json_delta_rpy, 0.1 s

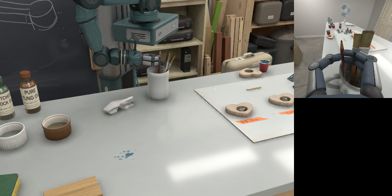R 222 -183 145, 86 51 -10, 51 -85 10, 2, tips 0 -9 107, 10 7 108, -10 7 108. Camera 677 -1172 548, -41 78 -47, 89 45 -2

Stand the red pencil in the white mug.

{"arm": {"grip": 0.00, "thumb": {"thumb_x": 0.0, "thumb_y": -0.9, "thumb_z": 1.3}}}
